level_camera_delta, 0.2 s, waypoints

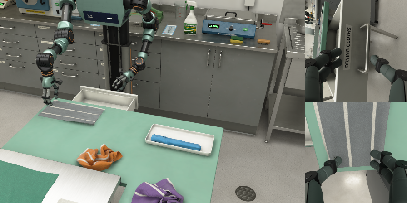R -541 969 1491, 2 100 -6, -26 -5 -96, 55, tips 0 -37 146, 12 36 147, -12 36 147. L -223 1079 1795, -63 47 -62, 14 85 50, 56, tips 0 37 145, 12 -36 146, -12 -35 146. Base. Camera 1884, 1 55 84, 100 -1 0

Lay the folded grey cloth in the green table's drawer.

R500501500500500500501t500500500i500500500m500500500 L502482495512501497501t500500500i500500500m500500500 B500500500
